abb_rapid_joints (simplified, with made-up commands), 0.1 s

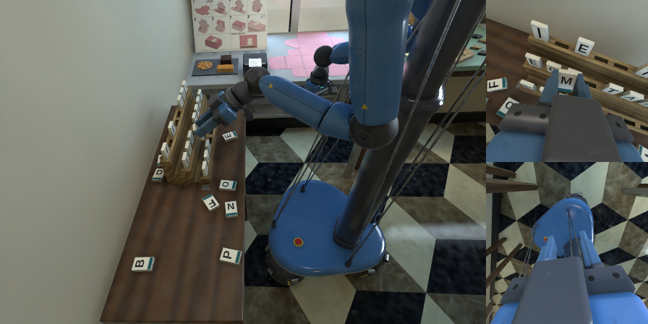R joints -6 -40 114 0 -70 35, 186 -204 804, 7 1 -100, -48 -87 -4, 44. L joints -16 -23 121 -46 -65 59, 427 268 980, 66 49 -57, 59 -81 -2, 31. Torso joints 787. Base. Camera 26 763 1489, 32 -60 -73, -91 -42 -5
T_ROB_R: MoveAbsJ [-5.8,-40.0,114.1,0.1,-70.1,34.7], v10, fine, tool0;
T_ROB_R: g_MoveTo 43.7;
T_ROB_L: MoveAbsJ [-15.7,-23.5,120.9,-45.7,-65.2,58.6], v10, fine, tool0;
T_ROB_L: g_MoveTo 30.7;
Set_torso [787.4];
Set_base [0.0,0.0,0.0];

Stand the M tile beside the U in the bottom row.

T_ROB_L: MoveAbsJ [-22.9,-24.4,114.1,-51.8,-54.9,66.0], v400, fine, tool0;
T_ROB_L: g_MoveTo 15.7;
Set_base [0.0,0.1,0.0];
